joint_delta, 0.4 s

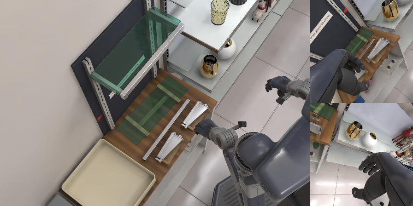R joints -24 -25 13 136 -3 -76 14, 325 -178 1003, 0 0 -100, 100 0 0, 48, tips 15 15 124, 21 78 125, 4 79 125, -12 79 122, -28 81 109. L joints -16 -24 7 136 -3 -75 10, 324 180 1003, 0 0 -100, -100 0 0, 29, tips 15 -25 125, 21 -69 125, 4 -70 126, -12 -70 122, -28 -72 109. Torso joints 725. Base. Camera -120 630 2528, 41 -19 -89, -52 -85 -5

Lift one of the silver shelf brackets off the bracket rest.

R499505498498497497501499t500500500i500500500m500500500r500500500l500500500 L501503504497505499496500t500500500i500500500m500501500r500500500l500500500 B520511546
